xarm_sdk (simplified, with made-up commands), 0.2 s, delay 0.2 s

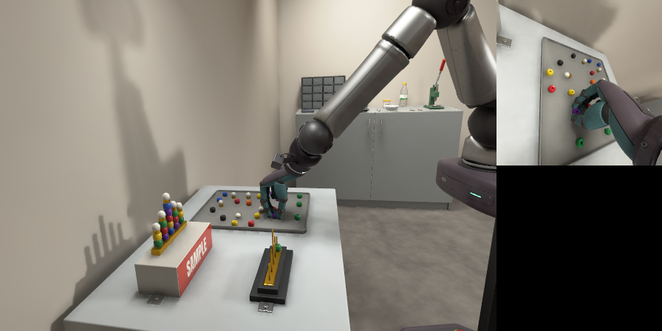R 600 -29 19, 0 0 -100, 67 -74 0, 8, tips 15 33 125, 24 55 125, 6 56 125, -10 40 65, -21 39 59. Base. Camera 691 768 365, -3 -96 -26, -100 5 -5
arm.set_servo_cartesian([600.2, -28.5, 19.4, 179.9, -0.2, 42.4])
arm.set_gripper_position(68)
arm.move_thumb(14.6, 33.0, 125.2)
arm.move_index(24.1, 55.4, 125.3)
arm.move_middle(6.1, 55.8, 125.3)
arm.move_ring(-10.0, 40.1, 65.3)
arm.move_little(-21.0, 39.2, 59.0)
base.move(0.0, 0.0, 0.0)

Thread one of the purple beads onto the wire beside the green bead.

arm.set_servo_cartesian([603.9, 6.0, 46.1, 180.0, 0.0, 51.4])
arm.set_gripper_position(0)
arm.move_thumb(15.9, 49.5, 120.7)
arm.move_index(22.1, 49.7, 123.4)
arm.move_middle(5.7, 50.3, 122.2)
arm.move_ring(-10.0, 40.2, 61.1)
arm.move_little(-20.1, 40.2, 55.2)
base.move(0.1, 0.0, 0.0)
